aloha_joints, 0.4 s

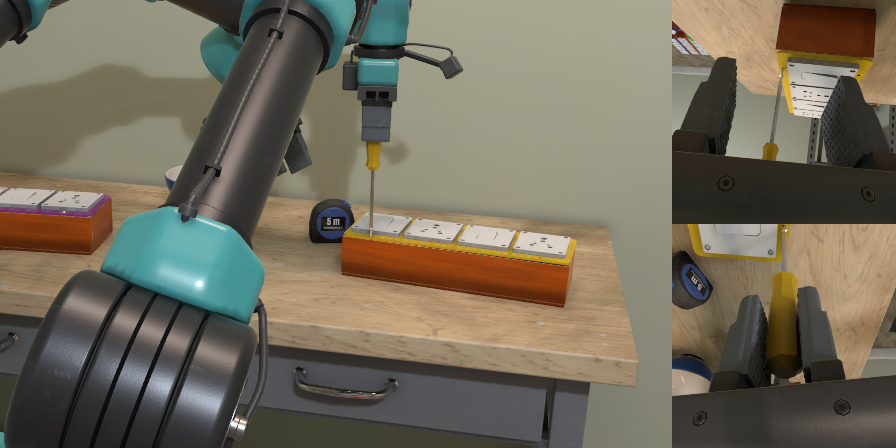R joints -26 61 51 -19 78 -86, 768 20 219, 0 -1 -100, -89 -46 0, 20. L joints -4 54 62 13 67 -91, 761 163 147, -4 -53 -85, 100 -2 -4, 57. Camera -400 -595 506, 82 48 -31, 51 -86 3
[-0.071, 0.934, 1.077, 0.229, 1.171, -1.595, 0.60, -0.448, 1.073, 0.886, -0.332, 1.353, -1.504, 0.22]

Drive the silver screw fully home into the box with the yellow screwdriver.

[-0.071, 0.934, 1.076, 0.229, 1.171, -1.595, 0.60, -0.446, 1.076, 0.886, -0.330, 1.355, -0.672, 0.00]
